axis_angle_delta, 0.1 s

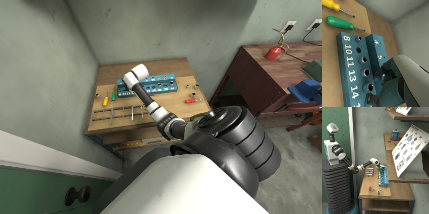R 584 -323 69, 5 -27 -96, 98 19 0, 16, tips 15 25 124, 15 69 125, 7 43 73, -10 41 63, -22 40 58. Base. Head -43 55. Camera 45 -52 658, 42 -38 -82, -68 -74 0

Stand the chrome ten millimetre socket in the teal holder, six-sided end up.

position: -1.0 -1.3 1.7; rotation: 0.02 0.02 -1.00 3.6; gripper: 1.6; thumb: 0.0 0.0 0.0; index: 0.0 0.0 0.0; middle: 0.0 0.0 0.1; ring: 0.0 0.0 0.2; little: 0.0 0.0 0.1
base: 0.0 0.0 0.0
head: 0.1 -0.1
